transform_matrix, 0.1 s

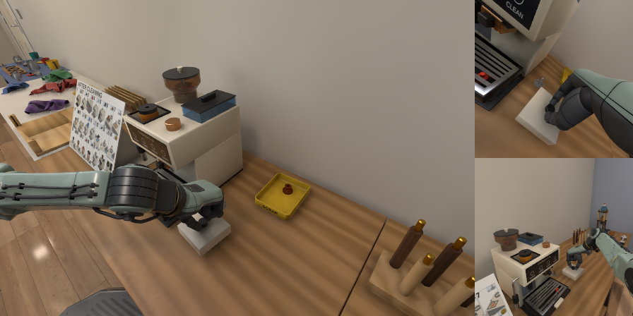R 366 -340 821, 4 0 -100, 98 -19 4, 8, tips 21 36 148, 22 72 150, 8 54 76, -14 51 68. Camera 82 -630 1309, 68 42 -60, 49 -87 -6
matrix: 0.191 0.981 0.041 0.366 0.982 -0.191 0.000 -0.340 0.008 0.040 -0.999 0.821; gripper: 0.008; thumb: 0.021 0.036 0.148; index: 0.022 0.072 0.150; middle: 0.008 0.054 0.076; ring: -0.014 0.051 0.068

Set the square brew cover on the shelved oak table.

matrix: 0.191 0.981 0.041 0.366 0.982 -0.191 -0.003 -0.340 0.005 0.041 -0.999 0.807; gripper: 0.000; thumb: 0.023 0.057 0.141; index: 0.025 0.051 0.142; ring: -0.014 0.051 0.067
